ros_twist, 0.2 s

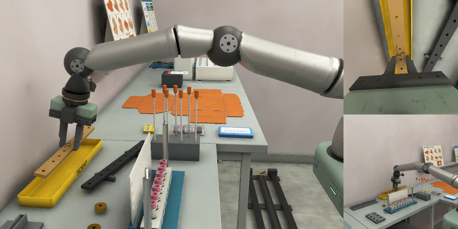R 807 46 86, 21 -1 -98, -98 3 -21, 28. Camera 451 895 442, 9 -95 -30, -100 -9 0

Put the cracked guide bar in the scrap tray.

twist: {linear: {x: 0.033, y: -0.024, z: -0.087}, angular: {x: 0.00, y: -0.04, z: 0.00}}
gripper: {position: 0.021}
